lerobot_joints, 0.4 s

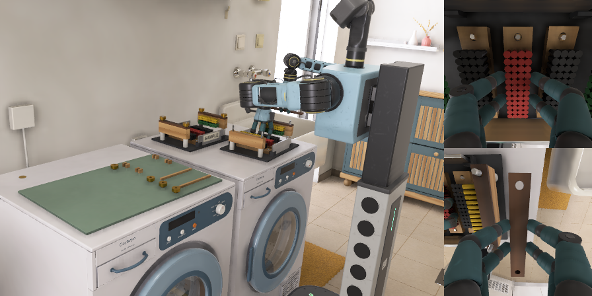R joints 79 66 -71 110 -92 99 -51, 448 -295 997, 0 0 -100, 5 -100 0, 18, tips 19 -16 131, 19 18 130, -19 17 130, -19 -17 130. L joints 80 -7 -90 65 -99 86 -14, 454 -109 896, 0 0 -100, 6 -100 0, 31, tips 18 23 131, 19 -24 131, -19 -24 131, -19 24 131. Torso joints 698. Base. Camera -492 1441 1420, 57 -76 -30, -79 -61 6
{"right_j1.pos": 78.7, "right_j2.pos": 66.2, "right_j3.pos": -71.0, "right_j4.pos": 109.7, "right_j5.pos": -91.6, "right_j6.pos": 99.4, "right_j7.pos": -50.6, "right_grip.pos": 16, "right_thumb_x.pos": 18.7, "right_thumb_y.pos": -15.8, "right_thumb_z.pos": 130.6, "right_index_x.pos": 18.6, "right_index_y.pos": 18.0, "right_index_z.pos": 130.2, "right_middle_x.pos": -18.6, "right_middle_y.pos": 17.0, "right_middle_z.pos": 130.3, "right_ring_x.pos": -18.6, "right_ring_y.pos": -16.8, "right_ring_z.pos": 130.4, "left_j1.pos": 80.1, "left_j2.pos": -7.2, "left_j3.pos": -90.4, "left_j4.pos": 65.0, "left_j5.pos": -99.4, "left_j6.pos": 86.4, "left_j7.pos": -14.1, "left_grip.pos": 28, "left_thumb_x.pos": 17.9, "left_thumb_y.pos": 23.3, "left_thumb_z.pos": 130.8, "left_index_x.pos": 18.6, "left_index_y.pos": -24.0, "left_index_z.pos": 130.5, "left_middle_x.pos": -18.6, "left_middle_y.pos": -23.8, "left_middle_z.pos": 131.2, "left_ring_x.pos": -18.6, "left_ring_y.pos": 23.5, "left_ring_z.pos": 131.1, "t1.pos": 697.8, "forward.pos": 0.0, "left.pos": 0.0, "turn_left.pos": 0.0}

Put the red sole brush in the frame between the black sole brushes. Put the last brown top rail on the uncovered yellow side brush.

{"right_j1.pos": 78.7, "right_j2.pos": 66.2, "right_j3.pos": -71.0, "right_j4.pos": 109.6, "right_j5.pos": -91.5, "right_j6.pos": 99.4, "right_j7.pos": -50.6, "right_grip.pos": 2, "right_thumb_x.pos": 18.7, "right_thumb_y.pos": 1.7, "right_thumb_z.pos": 123.3, "right_index_x.pos": 18.6, "right_index_y.pos": -12.6, "right_index_z.pos": 113.5, "right_middle_x.pos": -18.6, "right_middle_y.pos": -12.6, "right_middle_z.pos": 113.6, "right_ring_x.pos": -18.6, "right_ring_y.pos": 11.5, "right_ring_z.pos": 116.1, "left_j1.pos": 80.0, "left_j2.pos": -7.2, "left_j3.pos": -90.5, "left_j4.pos": 65.0, "left_j5.pos": -99.5, "left_j6.pos": 86.4, "left_j7.pos": -14.1, "left_grip.pos": 34, "left_thumb_x.pos": 18.9, "left_thumb_y.pos": 27.6, "left_thumb_z.pos": 130.8, "left_index_x.pos": 18.6, "left_index_y.pos": -27.0, "left_index_z.pos": 130.5, "left_middle_x.pos": -18.6, "left_middle_y.pos": -27.1, "left_middle_z.pos": 131.2, "left_ring_x.pos": -18.6, "left_ring_y.pos": 27.4, "left_ring_z.pos": 131.1, "t1.pos": 697.6, "forward.pos": 0.0, "left.pos": 0.1, "turn_left.pos": 0.0}
